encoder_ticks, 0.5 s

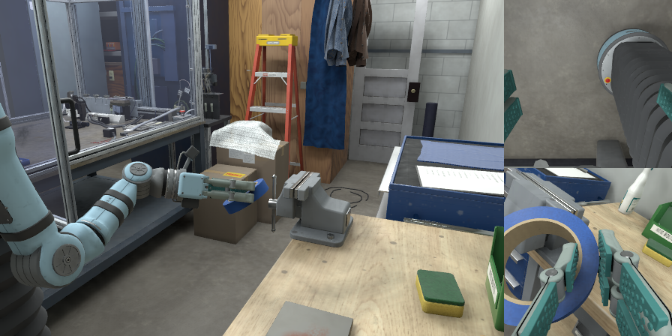R joints 6 12 105 -54 -65 -139, 458 -452 136, 56 -81 -18, -73 -59 34, 19. L joints -25 147 120 132 -42 24, 337 321 220, 0 0 -100, 0 -100 0, 120. Torso joints 435. Camera -281 -797 450, 87 39 -30, 40 -91 0
2112,2188,3245,1432,1304,469,19,1765,3720,3408,3554,1569,2318,120,435

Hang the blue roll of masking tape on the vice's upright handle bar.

2326,2079,2889,1090,1431,574,0,1766,3718,3409,3554,1568,2318,120,435
